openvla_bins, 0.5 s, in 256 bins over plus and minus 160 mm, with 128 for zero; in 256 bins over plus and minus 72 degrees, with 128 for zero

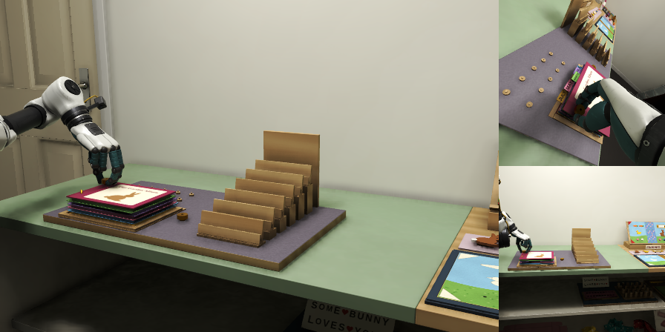R -340 31 1310, 1 97 22, 87 10 -48, 17, tips 14 31 124, 24 63 124, 5 62 125, -10 43 56, -22 42 51. Base. Camera 400, -1 -97 -23

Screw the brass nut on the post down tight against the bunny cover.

126 128 126 127 32 106 72 129 123 128 128 133 128 128 134 127 128 127 130 128 128 128 128 128 128
